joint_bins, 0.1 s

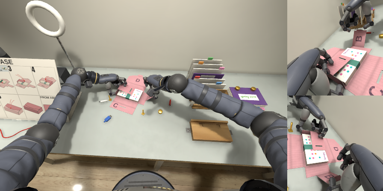R joints 46 34 -65 104 33 -54 40, 550 -43 865, 9 16 -98, 87 46 16, 30, tips 16 16 107, 16 79 107, 6 44 74, -10 40 66, -21 39 59. L joints 39 19 -24 57 86 -72 -55, 598 117 820, -16 -44 -88, -52 80 -31, 37, tips 15 -11 112, 15 -82 113, 6 -44 74, -10 -40 66, -21 -39 59. Torso joints 708. Base. Camera 122 -2 1410, 59 -2 -81, -3 -100 0

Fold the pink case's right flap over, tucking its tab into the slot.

119 131 133 134 116 124 143 80 128 128 128 128 128 128 128 128 128 128 128 128 128 128 128 128 128 128 128 128 128 128 93 128 128 128 128 128 128 128 128 128 128 128 128 128 128 128 128 128 128 128
